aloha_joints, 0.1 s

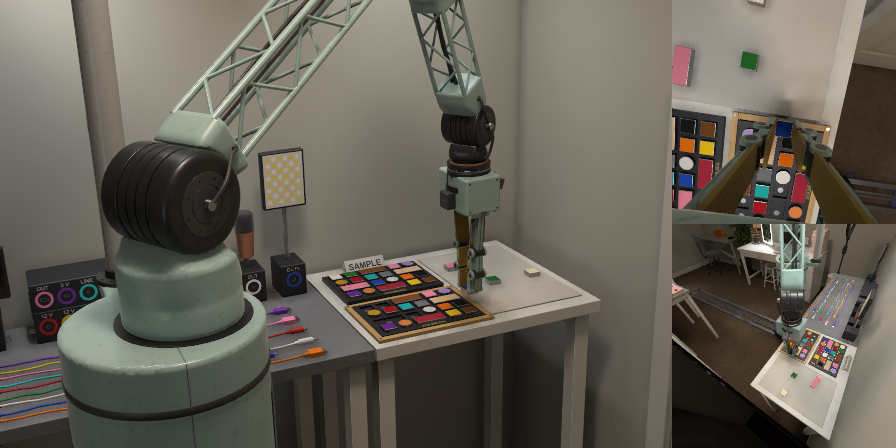R joints -30 53 102 0 24 30, 719 392 61, 2 1 -100, 0 -100 -1, 27. Torso joints 226. Base. Camera -182 -1168 795, 34 88 -32, 93 -37 -4
[-0.518, 0.929, 1.779, -0.006, 0.414, 0.522, 0.15, 0.226, 0.000, 0.000, 0.000]

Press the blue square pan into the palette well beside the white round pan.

[-0.544, 0.901, 1.875, 0.004, 0.365, 0.542, 0.10, 0.226, 0.000, 0.000, 0.000]
